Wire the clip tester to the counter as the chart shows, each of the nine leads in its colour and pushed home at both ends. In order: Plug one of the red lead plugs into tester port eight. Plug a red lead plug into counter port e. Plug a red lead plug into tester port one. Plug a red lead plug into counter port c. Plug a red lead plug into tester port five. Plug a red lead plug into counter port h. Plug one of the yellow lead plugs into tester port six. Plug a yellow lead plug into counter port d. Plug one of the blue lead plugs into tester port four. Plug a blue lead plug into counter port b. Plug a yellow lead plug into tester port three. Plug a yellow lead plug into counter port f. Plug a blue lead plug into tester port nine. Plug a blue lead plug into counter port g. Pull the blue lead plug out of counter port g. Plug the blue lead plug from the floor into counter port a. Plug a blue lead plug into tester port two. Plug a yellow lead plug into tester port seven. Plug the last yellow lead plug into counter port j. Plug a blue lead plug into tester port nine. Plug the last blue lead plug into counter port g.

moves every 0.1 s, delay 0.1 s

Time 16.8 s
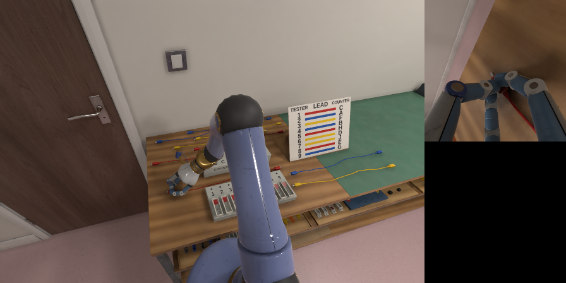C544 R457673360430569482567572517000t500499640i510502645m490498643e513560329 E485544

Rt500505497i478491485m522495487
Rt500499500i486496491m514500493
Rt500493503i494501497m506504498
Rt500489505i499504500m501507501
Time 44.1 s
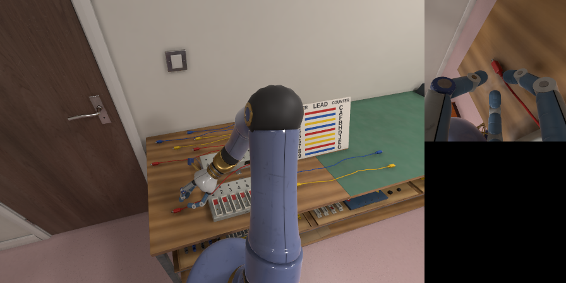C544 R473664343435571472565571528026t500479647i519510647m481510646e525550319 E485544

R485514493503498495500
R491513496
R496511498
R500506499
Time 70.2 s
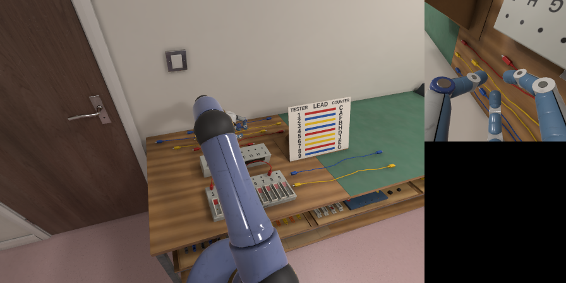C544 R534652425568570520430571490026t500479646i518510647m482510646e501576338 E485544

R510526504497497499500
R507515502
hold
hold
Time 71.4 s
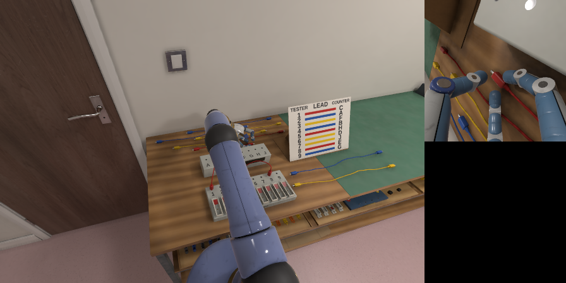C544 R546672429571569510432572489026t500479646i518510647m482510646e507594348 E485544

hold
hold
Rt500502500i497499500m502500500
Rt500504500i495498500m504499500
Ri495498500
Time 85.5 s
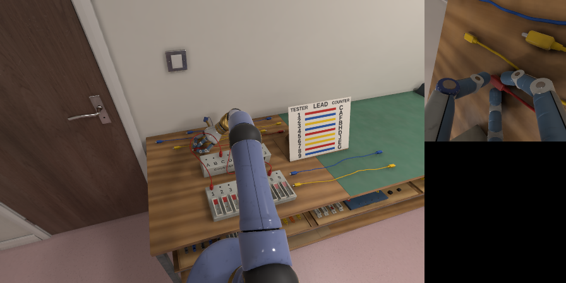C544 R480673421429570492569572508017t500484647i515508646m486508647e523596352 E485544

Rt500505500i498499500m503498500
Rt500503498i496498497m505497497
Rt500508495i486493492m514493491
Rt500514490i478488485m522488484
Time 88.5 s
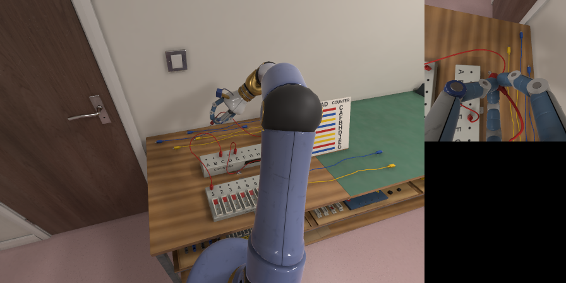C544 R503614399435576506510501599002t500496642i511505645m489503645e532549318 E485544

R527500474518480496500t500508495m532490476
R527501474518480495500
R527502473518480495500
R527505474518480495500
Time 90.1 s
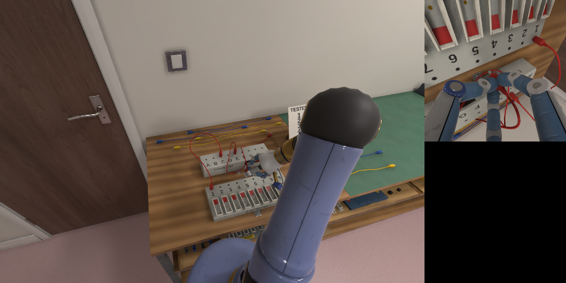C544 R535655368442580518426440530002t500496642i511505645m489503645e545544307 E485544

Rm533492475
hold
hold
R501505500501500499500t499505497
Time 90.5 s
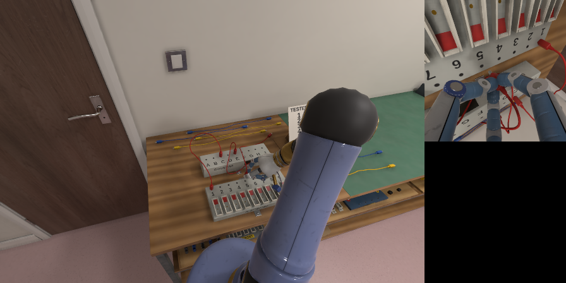C544 R536658368443580519426440530002t500496642i511505645m489503645e546546309 E485544

R502510500502500498500
R502510501502500499500
R501508501
R499506501t499505498
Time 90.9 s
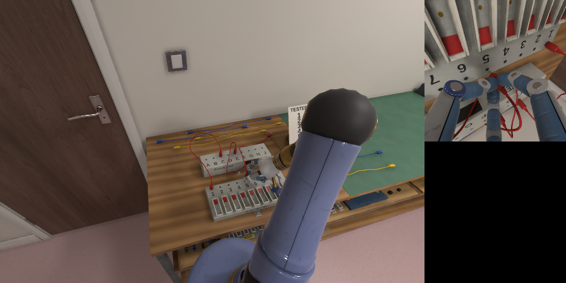C544 R536661368444580521425440529002t500496642i511505645m489503645e547547310 E485544

R498505502
R499504501t499504498
R499504500t499504498
R499503500t499504498m533493475
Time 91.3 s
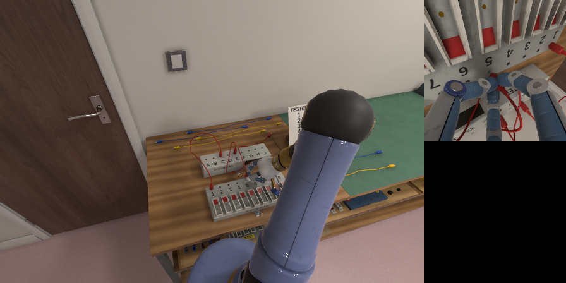C544 R536663369444580521425440529003t500496642i511505645m489503645e548548312 E485544

Rt499504498
Rt499504498
Rt499503498i469491477
Rt499503498
R499504500
R500507500t499503499
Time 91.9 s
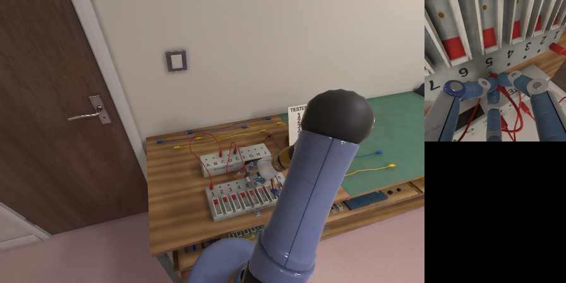C544 R536664369444580521425440528003t500496642i511505645m489503645e548548312 E485544

R500508500t499503499
R499509500500500499500t499502499
Rt499502499
Rt499502500
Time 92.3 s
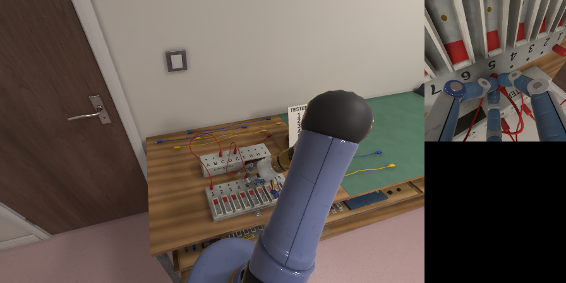C544 R536666369444580521425440528002t500496642i511505644m489504645e549549313 E485544

Rt499501500
Rt499501500
Rt499501500i477490485m526491482
R499503501i491497496m510498495
R499502501t500499500i500501500m500501500
R499501500i500501500m499501500
R498500500t500497500i501501500m499501500
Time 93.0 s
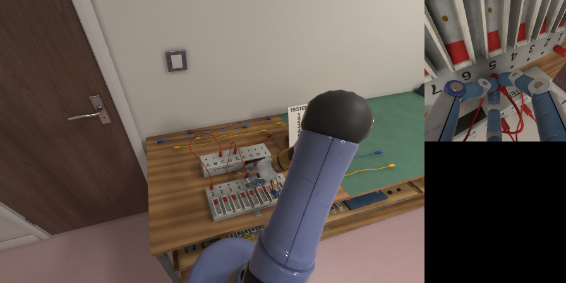C544 R536666369445581521425441528004t500496642i513506645m488504645e549549313 E485544

Ri501501500m499501500
R499499501t500491502i504503500m496504500
R500498500t500486504i506505501m495505501
R502495499t500486504m496505501
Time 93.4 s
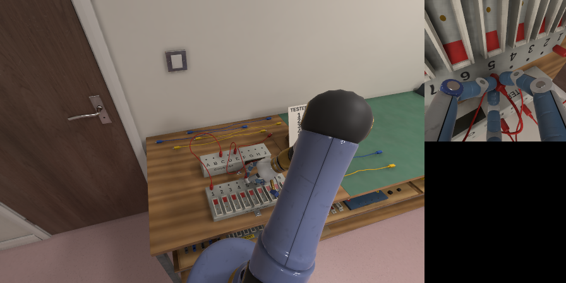C544 R536665369445581521424441528011t500492642i515507645m486506645e548549313 E485544

R505491498t500492502i502502501
R506489498t500498501i499500501
R504493499t500500501
hold
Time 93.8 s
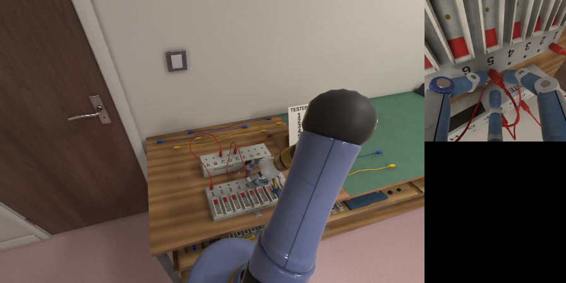C544 R538662368445581521424441528026t500479646i519511646m482510646e548547311 E485544

hold
hold
R507484497
R514468496500499499500
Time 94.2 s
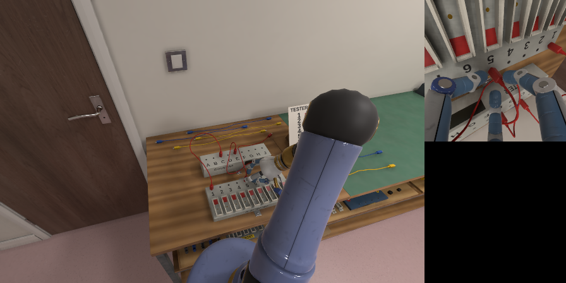C544 R538661367445581521424441528025t500479647i518510647m482510646e548547310 E485544

R516458497503497494500
R514453501506495487500
R509453505508492481500
R505455508508490478500
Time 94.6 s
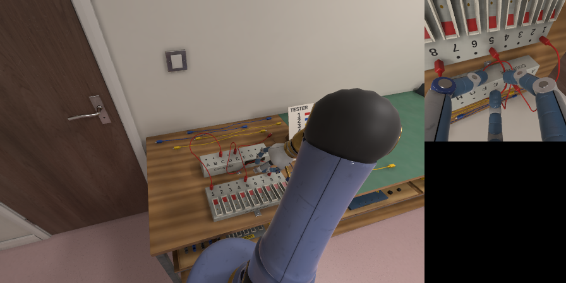C544 R545642367455586523416450521025t500479647i518510647m482510646e542540298 E485544

R504458511507490477500
R503460514507489477500
R503463519506489477500
R504468524505490477500
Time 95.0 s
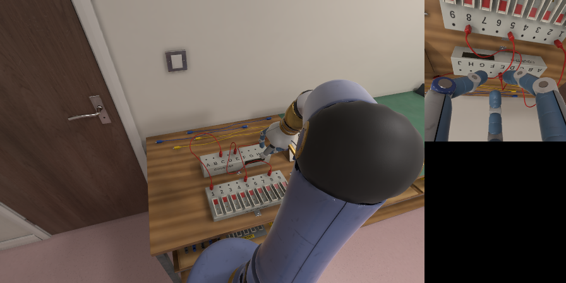C544 R547624372482594528402481502025t500479647i518510647m482510646e533535284 E485544

R506476532504490477500
R507484537504490478500
R508495542503490478500
R509504546502490477500
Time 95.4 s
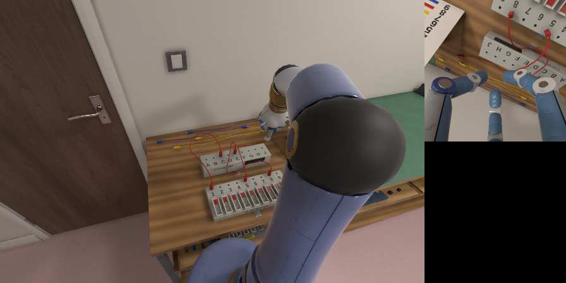C544 R551614386510594533402515487025t500479647i518510647m482510646e531536286 E485544

R510515547501491477500
R510524546500491478500
R510532544500492480500
R509538543500493481500
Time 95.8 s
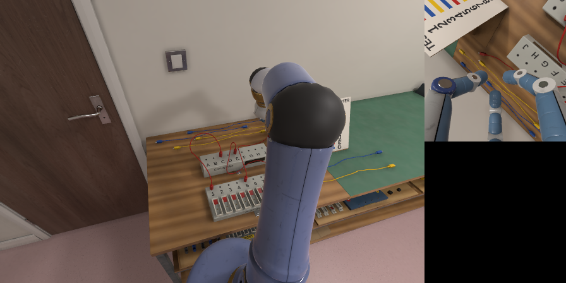C544 R556621407535586536415546473025t500479647i518510647m482510646e530541304 E485544

R509543541499494482500
R510547540499494484500
R511548539499495487500
R511548537499496489500
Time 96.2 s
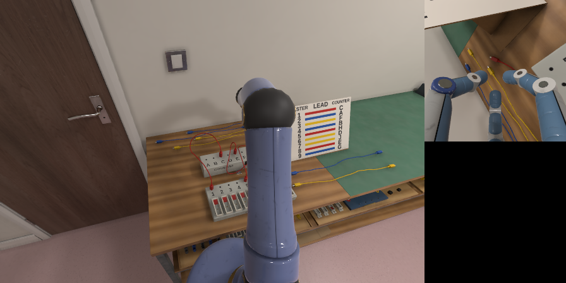C544 R561639425552576538432564465025t500479647i518510647m482510646e525554325 E485544

R512546533500497491500
R512542527500498493500
R512536519500499496500
R511529512
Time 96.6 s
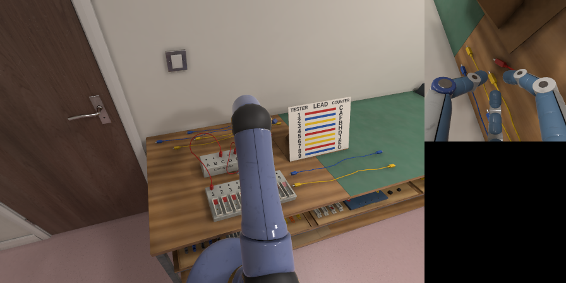C544 R566657439560570539441571462025t500479647i518510647m482510646e523573341 E485544

R508517505
hold
hold
hold
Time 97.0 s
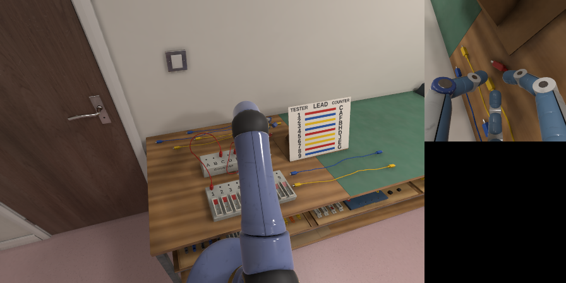C544 R569663441560570539442572462025t500479647i518510647m482510646e524580345 E485544

hold
hold
R500501499
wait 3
R510506505500504500500t500498500i502501500m498501500
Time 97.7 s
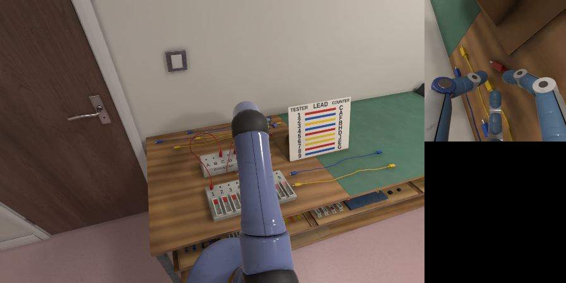C544 R569664441560570539442572462025t500479647i518510647m482510646e524580345 E485544

R520512510500508500500
R521516511500508500500
R515516508500506499500
R508514505
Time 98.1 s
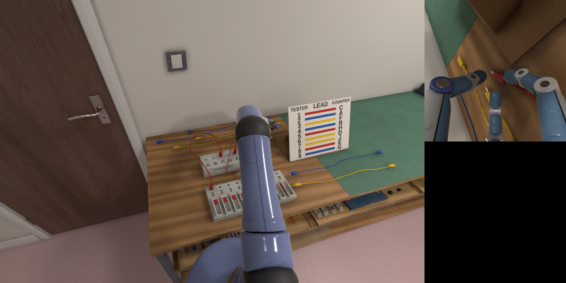C544 R575668444563570534438572467029t500478647i519511647m480511646e527589349 E485544

R504512502
R501506501
hold
R500500500
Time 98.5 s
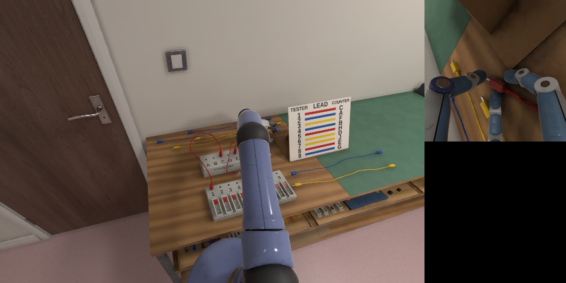C544 R577673445565569532438572469029t500477647i520511647m480511646e529595352 E485544

hold
Rt500503500i498499500m502499500
Rt500506500i496497500m504498500
hold
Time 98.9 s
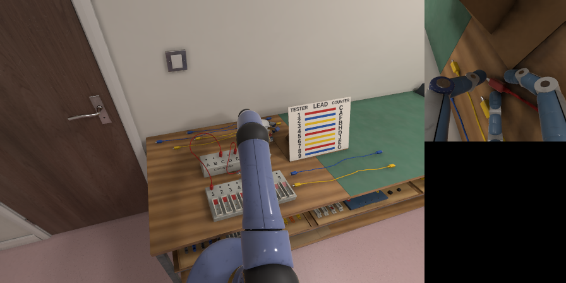C544 R577673445565569532438572468029t500478647i519511647m481511646e529595352 E485544

Rt500506500i496497500m504498500
Rt500505500i495498500m504498500
Rt500505500i495498500m504498500
Rt500505500i495498500m504497500
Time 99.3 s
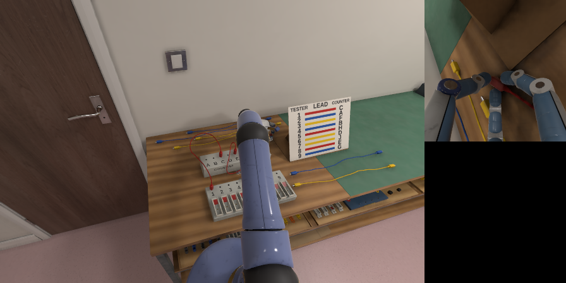C544 R577673445565569532438572469016t500486647i515508647m485509646e529595352 E485544

Rt500502499i497498499m503498499
Rt500508495i488493492m512493493
Rt500515491i479488485m521489486
Rt500517489i475487482m525487482
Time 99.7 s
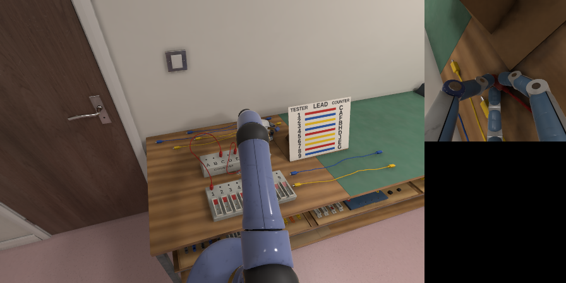C544 R577673445565569532438572469008t500491645i512505646m487506646e529595352 E485544

Rt500515490i473488479m528488479
Rt500513491
Ri473488480
Rt500511493
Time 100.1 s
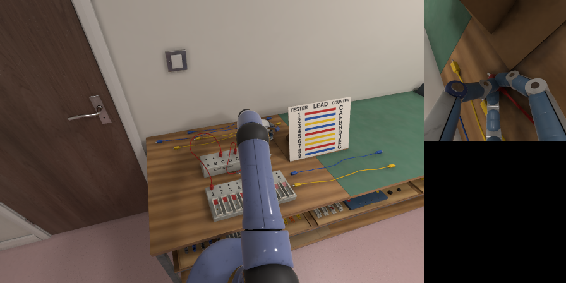C544 R577673445565569532438572469001t500498641i510503644m487503645e529595352 E485544

Ri473489480
Rm528489480
R500498500
R500490500
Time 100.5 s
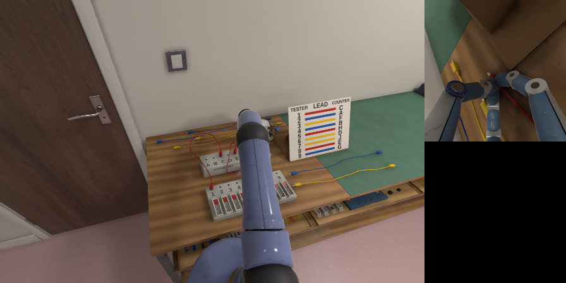C544 R577673445565569532438572469001t500498642i510503645m488503645e529595352 E485544

R499480499501501501500
R497468495501503506500i472489479m529490479
R495459491502505511500
R493456487503509517500
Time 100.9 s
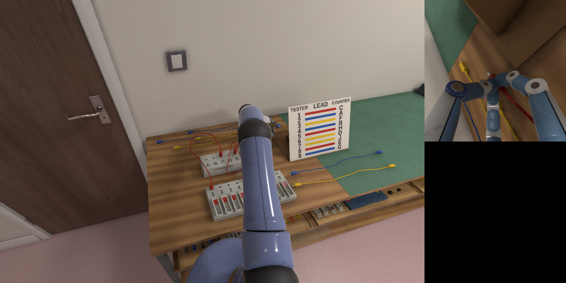C544 R577665444563571532435570471001t500498642i510503645m488503645e530589349 E485544

R492457484503512522500
R492461484503514524500
R492464484503515524500
R492468484503515525500
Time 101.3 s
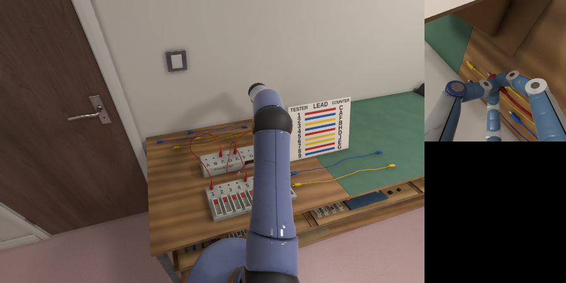C544 R573647438544586527414549486001t500498641i511503645m488503645e537574342 E485544

R492470484503516525500t500510494i471490479m529490479
R492471483502516525500
R491473482502516525500
R490475481501517524500
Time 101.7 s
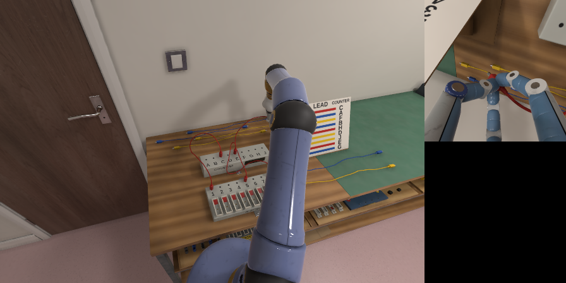C544 R568634431517595525402515510001t500498642i510503645m488503645e545567335 E485544

R489476480501517524500i471490478m530491478
R487482477501516524500
R486489474500516523500
R484500472500516523500
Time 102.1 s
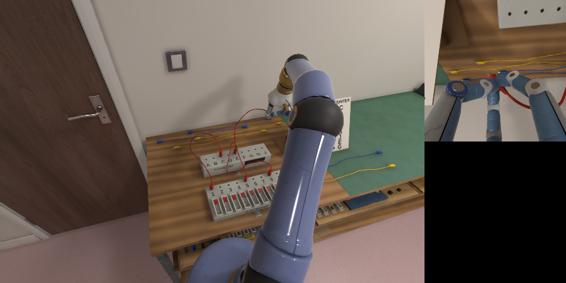C544 R562625422490596527408481534001t500498642i510503645m488504645e551559326 E485544

R483512472500515523500
R486525475499514523500
R489535479499513522500
R491541483499511518500t500508495i470490478m531491478
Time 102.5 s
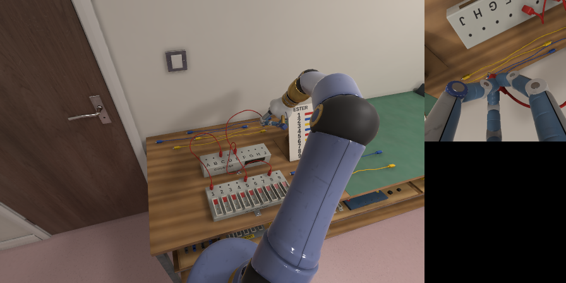C544 R555629411466588532429453553001t500498642i511503645m488504645e556552315 E485544

R493542486499508513500
R496536492500504508500
R498528496500502503500
R499515498
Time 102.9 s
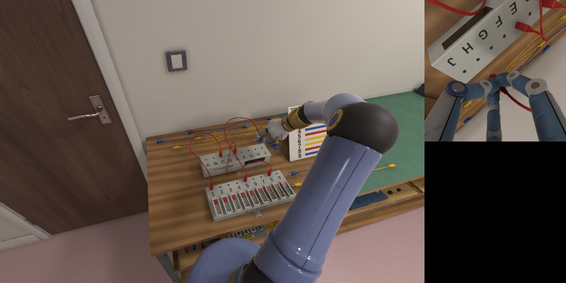C544 R552646406453580537447441561001t500498642i511503645m488504645e563555314 E485544

R499504500
Ri469490477m531491477
hold
hold
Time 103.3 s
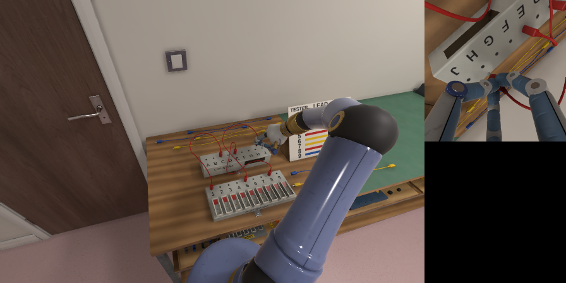C544 R551650405453580537448441561001t500498642i510503645m488504645e564556314 E485544

Rt500507496
Ri469490476m532491477
hold
hold
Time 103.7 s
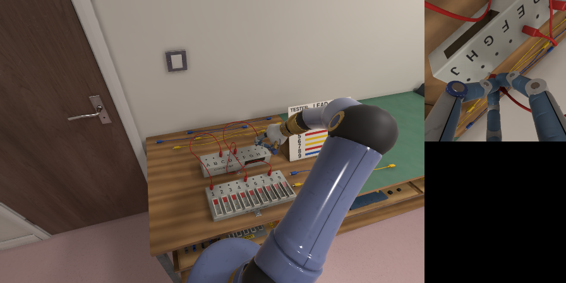C544 R551650405453580537448441561001t500498642i510503645m488504645e564556314 E485544

hold
Rt500506496i469491476m532491476
Ri469491477
Ri468491476m532491477
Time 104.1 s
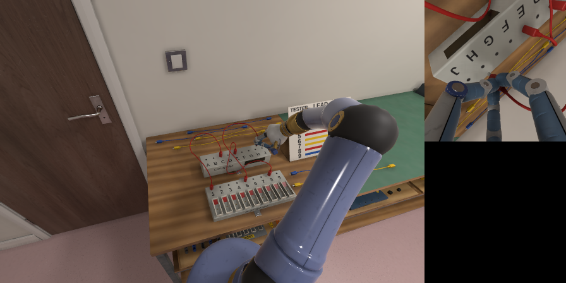C544 R551650405453580537448441561001t500498642i510503645m488504645e564556315 E485544

R500501500
R500506499501500500500t500506497
R500510498502500501500i469491476m532492477
R500510499
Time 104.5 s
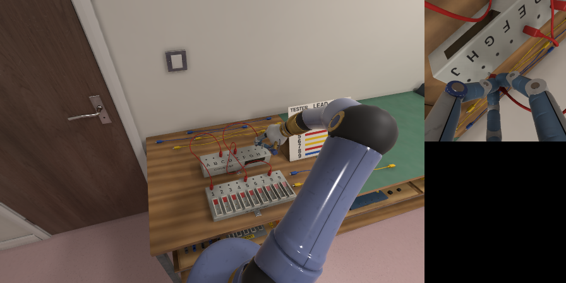C544 R551651405453580537448440561001t500498642i510503645m488504645e565557315 E485544

R501507500
R500506502t500505497m531492478
R500505502
R500505501
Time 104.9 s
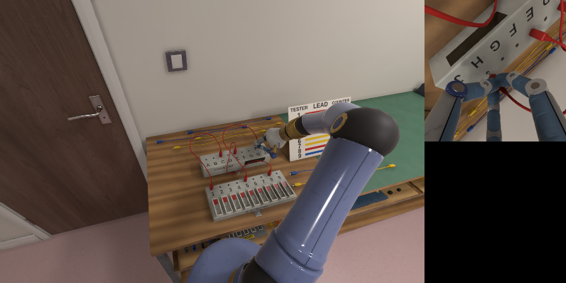C544 R551655405452579538448439560001t500498642i510503645m488504645e567559316 E485544

R499504500i468491476m532492477
Ri469491476
Ri469491477
hold
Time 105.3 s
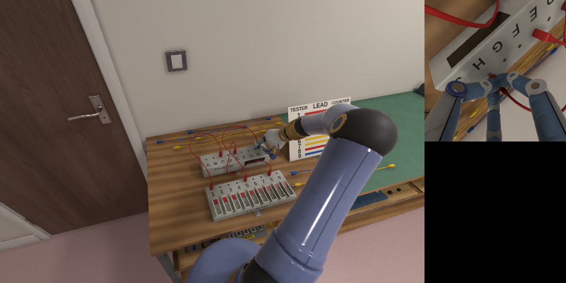C544 R551656406452579538448439560001t500498642i510504644m488504645e567559316 E485544

Rt500504498
hold
hold
R499504501
